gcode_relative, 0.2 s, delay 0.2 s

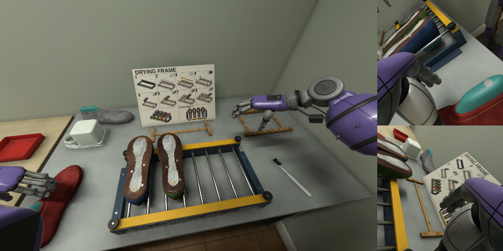R 543 -180 193, 9 25 -97, 33 91 26, 93, tips 15 -7 125, 21 101 125, 4 101 125, -13 101 121. L 235 491 125, 0 0 -100, -24 97 0, 93, tips 15 9 124, 21 -98 127, 4 -102 125, -12 -102 122. Base. Head 6 46. Camera 149 8 556, 69 7 -72, 10 -100 0

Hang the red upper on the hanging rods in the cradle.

T1 G91 G1 X0.0 Y0.0 Z0.0 A0.0 B0.0 C0.0 S93.2
T2 G91 G1 X-0.2 Y0.4 Z-21.9 A0.0 B0.0 C0.0 S93.7
